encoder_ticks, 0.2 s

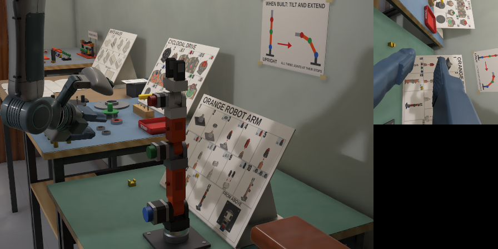R joints 52 58 128 92 74 -63, 446 -145 258, 76 59 -28, 52 -28 81, 33. Torso joints 300. Base. Camera 123 -1259 567, 44 86 -27, 89 -45 0
2640,2710,3501,3094,2887,1327,33,300,0,0,2048

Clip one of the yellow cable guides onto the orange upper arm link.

2596,2714,3503,3009,2829,1283,33,300,0,0,2048
